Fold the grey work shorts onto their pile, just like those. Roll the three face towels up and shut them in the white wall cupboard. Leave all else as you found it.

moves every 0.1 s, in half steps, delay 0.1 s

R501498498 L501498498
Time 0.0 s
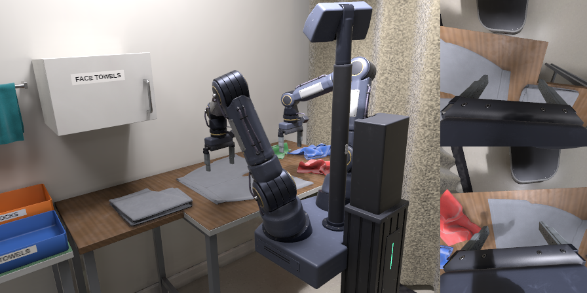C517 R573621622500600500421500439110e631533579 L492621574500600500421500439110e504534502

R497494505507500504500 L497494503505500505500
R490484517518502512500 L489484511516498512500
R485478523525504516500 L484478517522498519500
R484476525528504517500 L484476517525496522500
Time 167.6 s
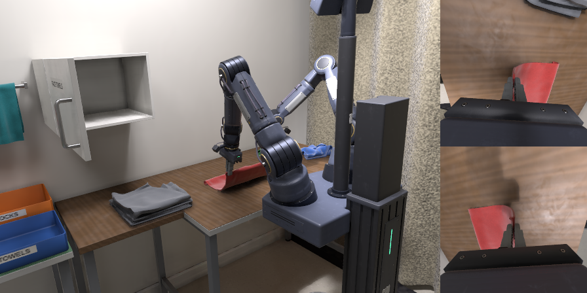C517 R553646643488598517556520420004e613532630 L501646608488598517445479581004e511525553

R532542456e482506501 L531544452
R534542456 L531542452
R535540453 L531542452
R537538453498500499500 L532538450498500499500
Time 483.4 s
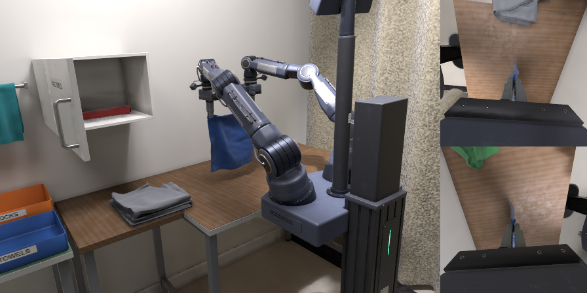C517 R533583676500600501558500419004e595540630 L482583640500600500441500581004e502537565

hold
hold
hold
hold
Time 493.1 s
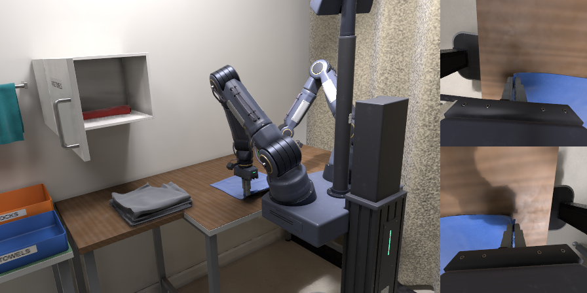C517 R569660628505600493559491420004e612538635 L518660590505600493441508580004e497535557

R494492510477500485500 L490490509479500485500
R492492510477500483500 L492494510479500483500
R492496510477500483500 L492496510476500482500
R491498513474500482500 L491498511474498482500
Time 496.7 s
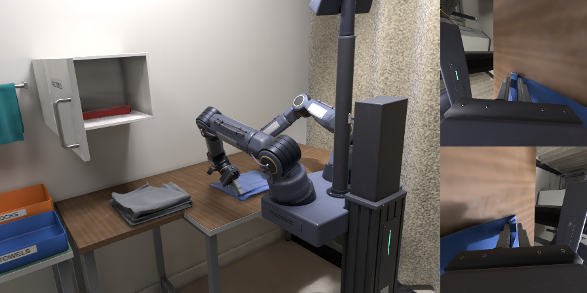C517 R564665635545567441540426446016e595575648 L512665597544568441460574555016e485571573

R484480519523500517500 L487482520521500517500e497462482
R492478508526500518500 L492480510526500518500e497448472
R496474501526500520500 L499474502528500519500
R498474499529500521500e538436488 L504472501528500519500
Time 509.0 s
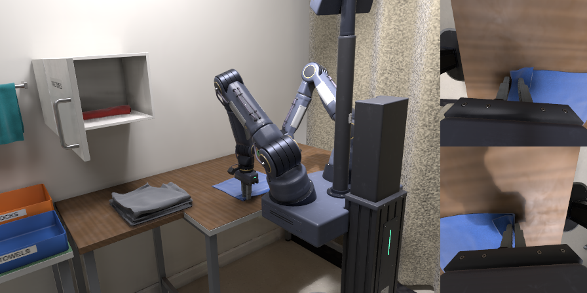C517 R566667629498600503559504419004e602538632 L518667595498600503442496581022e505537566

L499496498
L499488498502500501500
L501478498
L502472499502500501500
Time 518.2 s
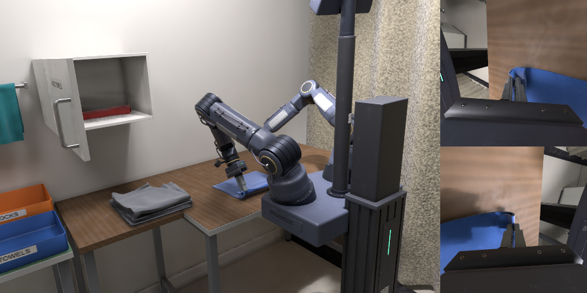C517 R563660633535581453548441435004e601563646 L517660599535581453452559566005e485562569

R493490512474500482500 L491490511474500482500
R491490513476500482507 L491492513476500482500
R491490513476500482500 L491492513477500483500
R489492513476500482500 L489492513475500484500
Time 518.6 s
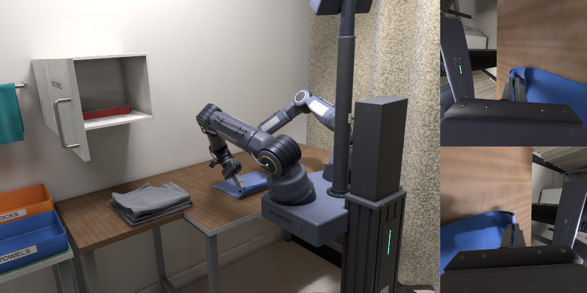C517 R561658636545566439539425447004e593575647 L515658602545566440461575553005e486574575

R490494515477500485500 L489492513477500483500
R494496508485498490507 L494494508485500490500
hold
L501498498
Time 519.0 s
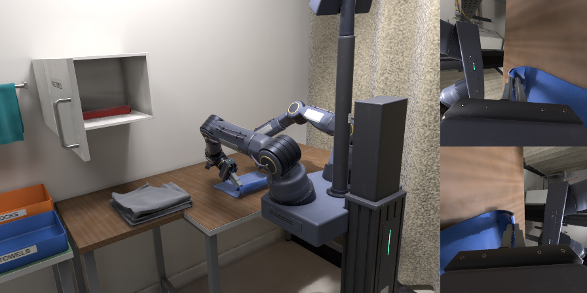C517 R559657639550553432531415458004e588584646 L513657605551553432469585543005e488582579

R502498499
hold
hold
hold
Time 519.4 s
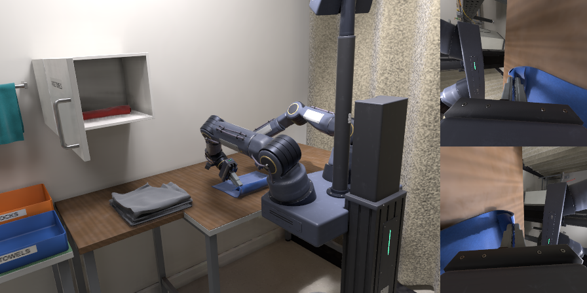C517 R559657639551553432532415458004e588584646 L513657604550553432468585543005e488582579

hold
hold
R503498497
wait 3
R501506498 L499506498
R499512498 L500512500498500499500
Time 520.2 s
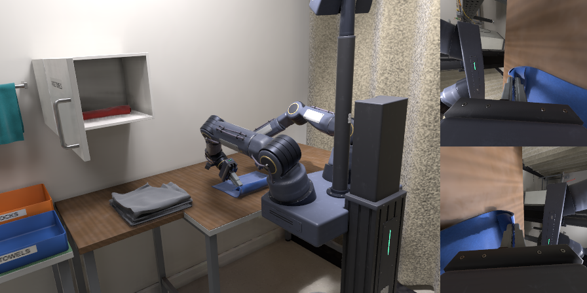C517 R559658639551553432532415458004e588584646 L513658604550553432468585543005e489582579

R500514500499502498500 L500514500
R499512502 L500512500
R499510502 L498510501
R497508505 L499508502
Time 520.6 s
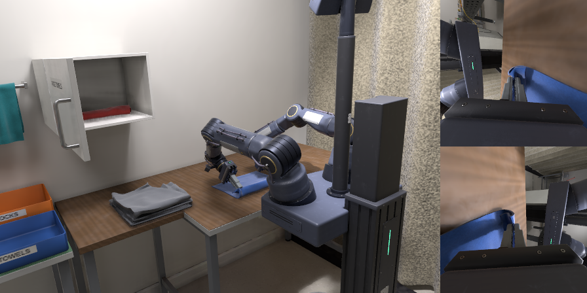C517 R559660639550552431530415458004e587588646 L512661605551552431469585542005e489586580

R496508507502500501500 L496508507502500501500
R494508508505500503500 L494506510505500503500
R492504510505500505500 L492504510505500505500
R491502511508500506500 L491502511508500506500
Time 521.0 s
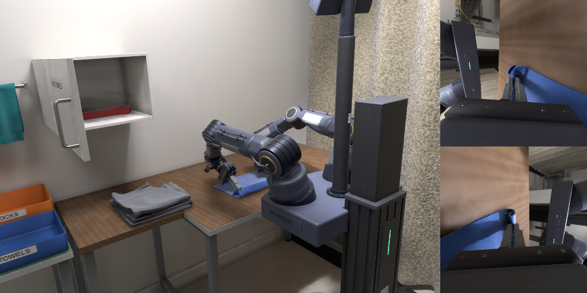C517 R557662641549555433532416456004e586589645 L511662607550555433467584544005e490587581

R491502511508500506500 L491502511508502506500
R492500510508500506500 L492502510508502506500
R496500507505500505500 L496502507505500505500
hold
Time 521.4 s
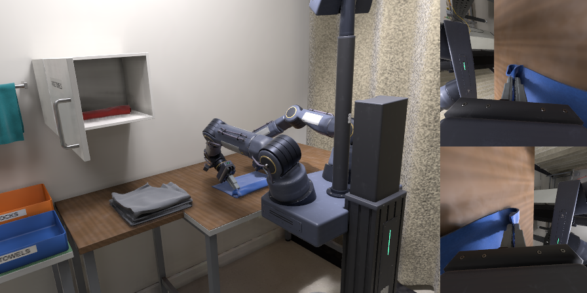C517 R556663644547560435535420451004e586588645 L509663609547560435465580548005e491586581

hold
hold
L501498498
hold
L501496496
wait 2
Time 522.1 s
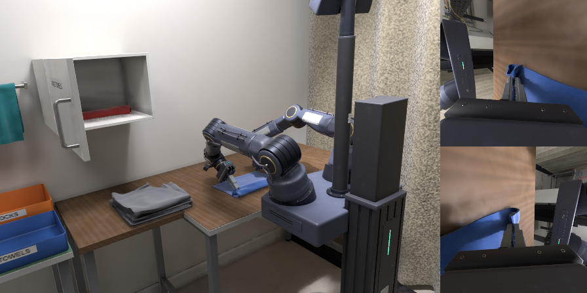C517 R556663644547560435535420451004e586588645 L509662609547560435464580548005e490585581

hold
R500500500502500501500 L499502502502502501500
R499502502505502503500 L496502507505502503500
R499504502507502504500 L494504510507504504500
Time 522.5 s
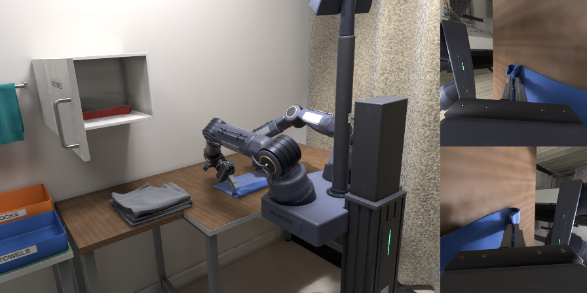C517 R555663644546561436536421450004e586587645 L509663610546561436464579550005e491585581

R499506502507502504500 L494506508507504504500
R501506502505502505500 L496508507507504504500
R501508502505504503500 L495510505
R501508498505502503500 L499508502503500503500
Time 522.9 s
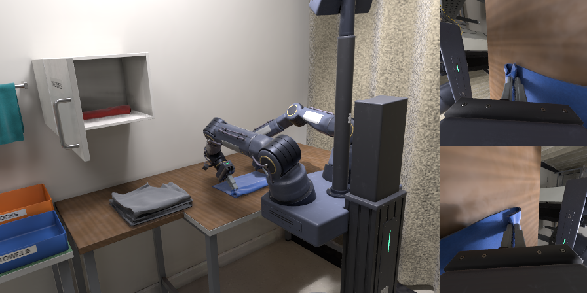C517 R555665645543565438537424446004e587586646 L507665612543565438463576554005e491585582

R501506496502500501500 L501506498
R503502495500496500500 L506502490
R505502495 L509500487500498500500
R505500495 L508498490
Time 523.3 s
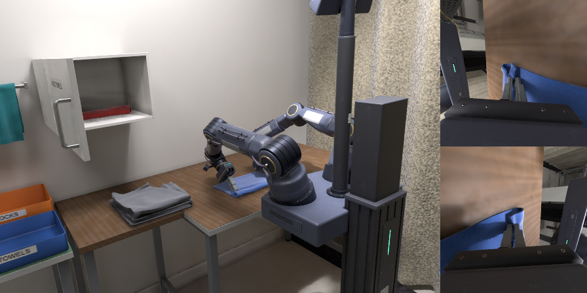C517 R555666644544566439538425446004e587586646 L508666611543566438462575554005e491584581

hold
R501498498
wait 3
R503494495500500500512 L503496495500498500511
R504490493 L504492491
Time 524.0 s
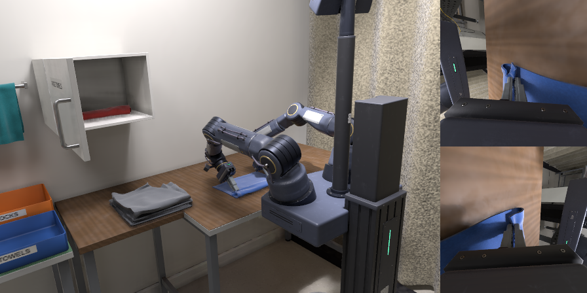C517 R556666644544566439538425446004e587585646 L508666611544566438462575554005e490584581

hold
hold
L502498499
R500498500501500502500 L500496500
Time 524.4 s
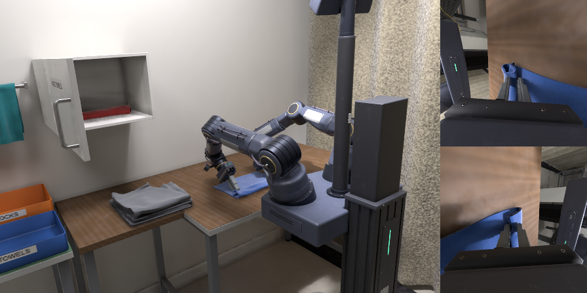C517 R556665643544566439538425446016e588584646 L509665610544566439462575553016e490583580

R492492510508500506500 L492492510507500504500
R485488521515500510500 L485490521515500510500
R486484518520500513500 L487484520520500513500
R491484511521500515500 L491482513523500515500
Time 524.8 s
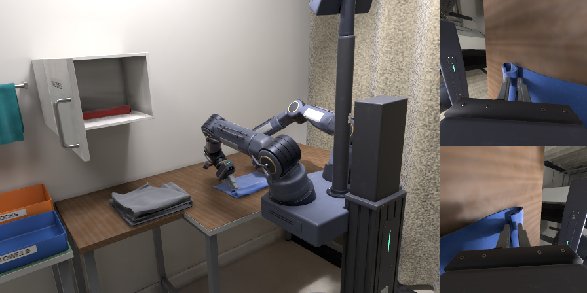C517 R554663646541572443542430442016e589579646 L507663613541571443458570558016e489578579

R497480503523500517500 L497480505523500517500
R498476501526500518500 L501478502526500518500
R499476496526500518500 L504476499526500518500
R499480496526500518512 L504478499526500518513
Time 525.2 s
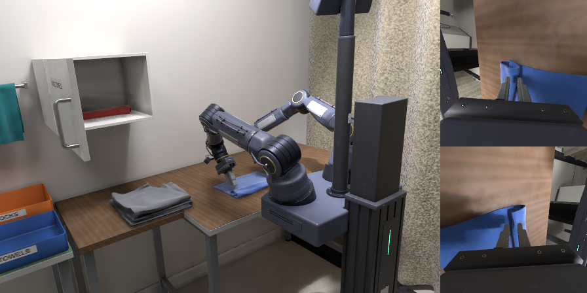C517 R553659647531584456549446431016e596565645 L506660614532584457451554569016e488564573

R501486496524500518500 L506486498526500518500
R502492493524500518500e533454491 L505492496526500518500
R506498490523500515500e529462492 L508496492523500515500
R507498488521500515500 L509500489520498513500e501466475
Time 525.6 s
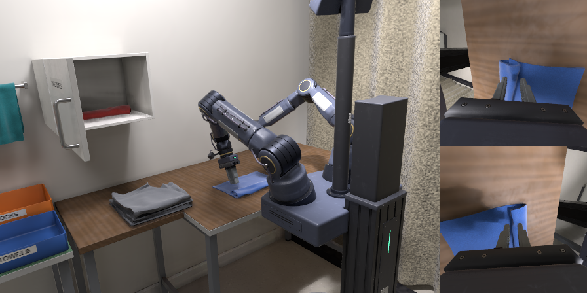C517 R553657646520594472555466424026e602555643 L507657614520594472446534577029e489553567

R508498483521500515500 L512500484518498514500e504466476
R513500480520500513500 L516500481519500516500
R515500477520498513500 L517498479521500515500
R518500474520498513500 L520500474521500515500
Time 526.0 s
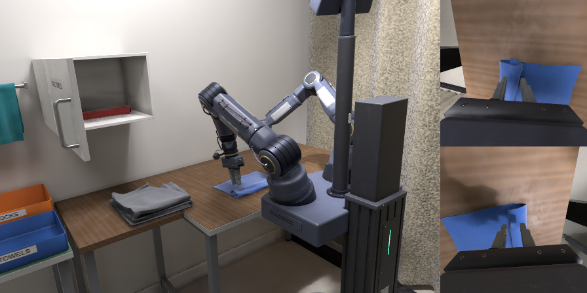C517 R555657643510598486557483420028e607546639 L510657611510598486442518580029e492544562

R519498472520500513500 L521500471520500513500
R517498472518500514500 L522500473518500514500
R512498482511500509500 L514498482
R506498492 L506498492505500503500
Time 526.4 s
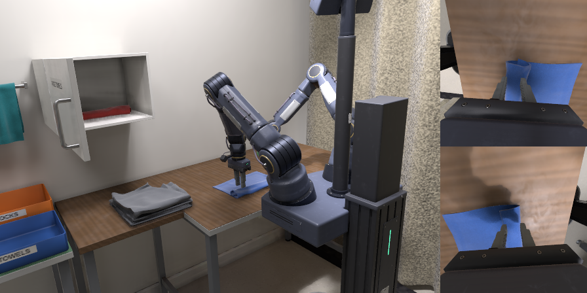C517 R558657638501600499559499419028e608538634 L514658605501600499441501581029e498537560

hold
hold
L501498498
hold
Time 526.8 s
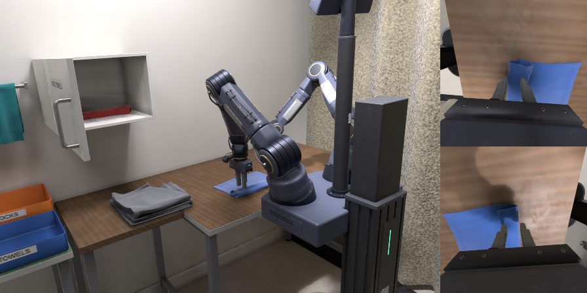C517 R559657637500600500559500419028e609538634 L514658605500600500441500581029e497537560

R501506498505500503504 L501504498503500503503
R505514495510500506500 L505514495508500508500
R506520492513500509500 L506520492511500509500
R503522495510500508500 L505522495510500508500
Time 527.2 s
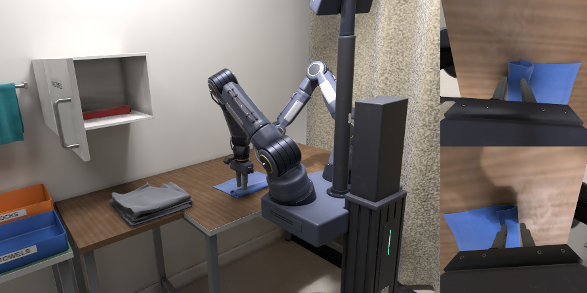C517 R559660637496600505559506419030e606537632 L515660604496600505441494581032e501535562

R501524496508500506500 L501524498507500504500
R501526498 L500524500
R499526498 L500524500
R499526502 L500526500
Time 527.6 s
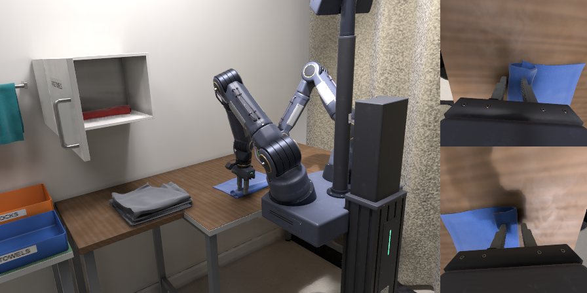C517 R559666636494599509558511420032e601539631 L515665604494600508442490581032e504537566

R500520500 L500520500501500502500
L500510500
R502504499500500500497 L499502498501500502497
R500504500500500500500 L499502498502500499500
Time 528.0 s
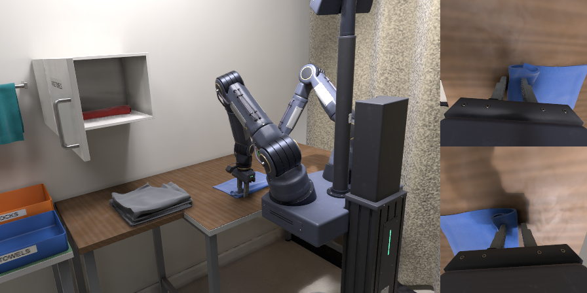C517 R559668637493599509558511420032e599540632 L514668605493599508442489581032e506538569

R502504499501500502500 L500502500502500501500
R501502498502500501500 L499502498502500501500
R501502498502500501500 L501500498502500501497
R501502498502500501500 L501500498502500501500
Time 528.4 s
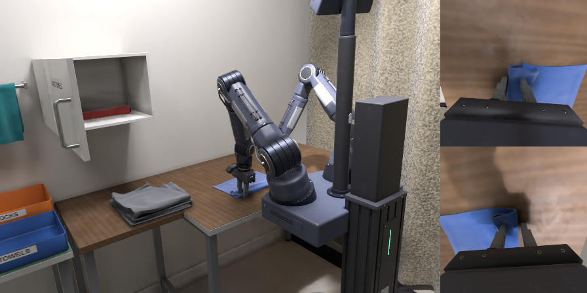C517 R559668637492599511558513420032e598539630 L514668605493599511442487580026e508538569

R501502498502500501500 L501500498503500503497
R503502497502500499497
R503502497500500500500 L503500495500500500497
R503502497500500500497
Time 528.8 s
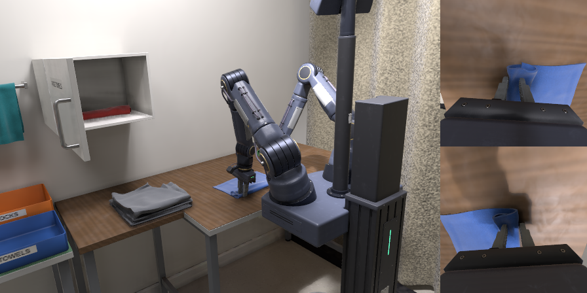C517 R559668637491599512558515420026e596538629 L514668605491599512442485580021e510537570

L501502496500500500497
R503502497499500498497
L501500498498500501497
R503502497498500499497
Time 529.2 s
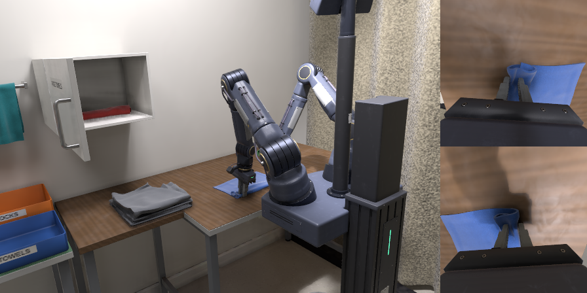C517 R559668637491599512558515420021e596538629 L514668605491599512442485580016e511537570

L501502498499500498497
R503502497500500500497 L501502498
L501502496500500500497
R503502495499500498497
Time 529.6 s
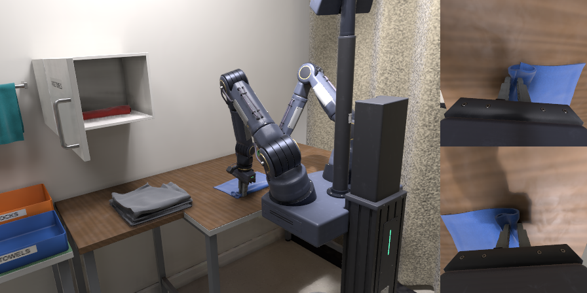C517 R559668637491599513558516420016e596538629 L514668605492599512442485580013e510537570

L501502498498500501497
R503504497498500501497
L499500498500500500497
R503502497499500498497
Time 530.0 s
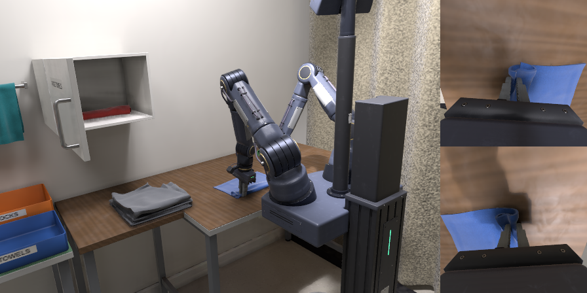C517 R559668637490599512558515420012e597538629 L515668605491599512442485580009e510537570

R503502497499500498500
hold
L499502498500500500497
R505502496495500495497 L501500496495500495507
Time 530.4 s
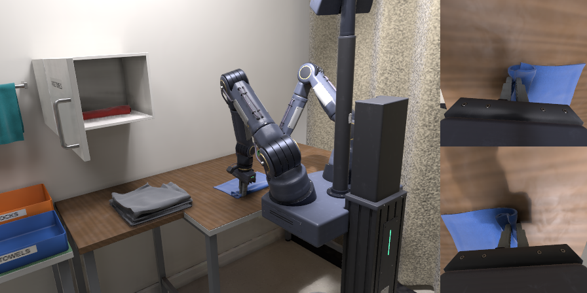C517 R559668637491599512558515420011e597538629 L514668605491599512442485580007e510537570

R508498492484500488500 L504494491483500490507
R509494489476500480500 L505490488475500484500
R511490487471500479500 L507488488472500481500
R509490487470500479500 L507488488471500479500
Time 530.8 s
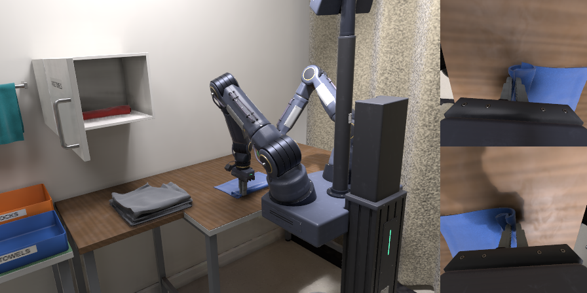C517 R560666636502600498559497419009e604543637 L515666603501600497441503581007e497542565

R508488490470500479497 L508488490471500479500
R508488490470500479500 L508488490471500479500
R506488492472500481500 L506488492471500479500
R506488492472500481500 L504488493472500481500
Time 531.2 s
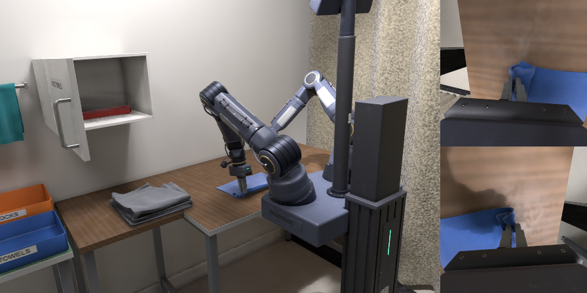C517 R561664634516596478557473422007e606551642 L517664601516596478443527578006e490549565

R505488495471500479500 L502488493472500481500
R503488495471500479500 L503488495472498481500
R503488495472500481500 L503488495471498479500
R503488495472500481500 L503490495471500479500
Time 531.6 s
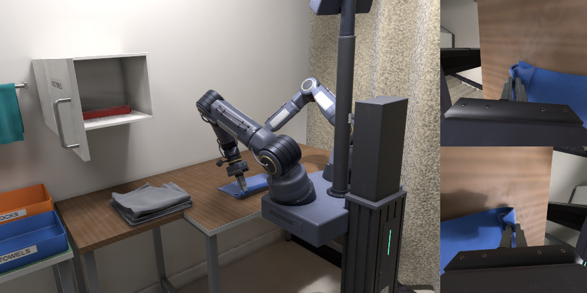C517 R562662633530587459551450430007e602559645 L517661601529587460448550570006e487558568

R501492498474500480500 L501492498472500481500
R498494501474500480500 L498494501472500481500
R496494507474500480500 L495494505474500480500
R493494512471500479500 L492494510472500481500
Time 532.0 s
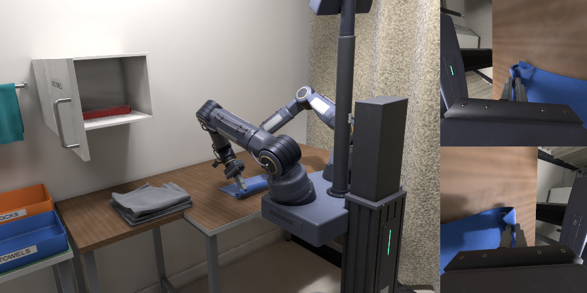C517 R561660634541572444542431442007e596569647 L517660601541572444457569558006e486569573

R490496515471500479500 L490496515472500481500
R490498515477500483500 L488498516477500483500
R490500515482500488500 L487500514482500488500
R490506515490500492500 L489504513490502492500
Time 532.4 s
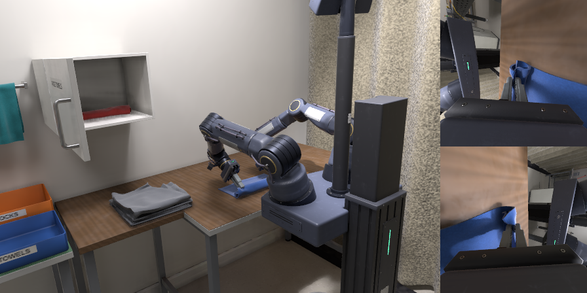C517 R559660638548556433533417455007e588583646 L514660605549556433466583545006e489582579

R491512513 L491512513
R492510510 L492512508
R497504505 L497506503
hold
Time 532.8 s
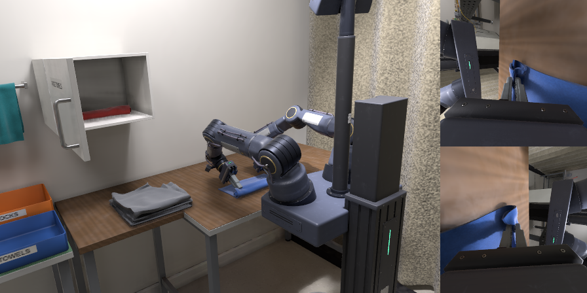C517 R557662640549554432532416456007e585589645 L512662607549554432468584544006e490587581

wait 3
L499498498
L500498500
hold
L499500498
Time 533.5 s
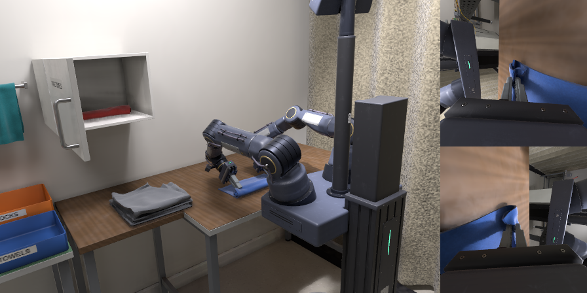C517 R557662640549554432532416456007e585589645 L512662608549554432468584544006e491587582

hold
hold
hold
R499502502505500503500 L497500505503500503500
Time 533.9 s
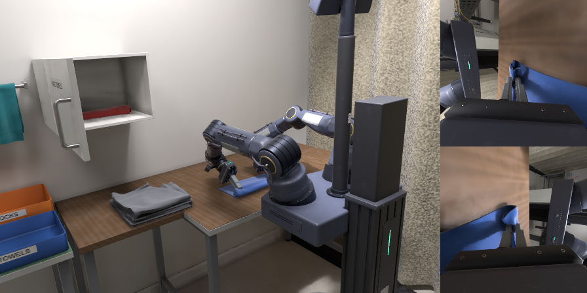C517 R557662640549554432532416456007e585589645 L512662608549554432468584544006e491587581

R496504507508500506500 L494504510508502506500
R494504508510500506500 L492506510510502506500
R494506508510502506500 L492506508510502506500
R495510505510502508500 L492510508508502508500
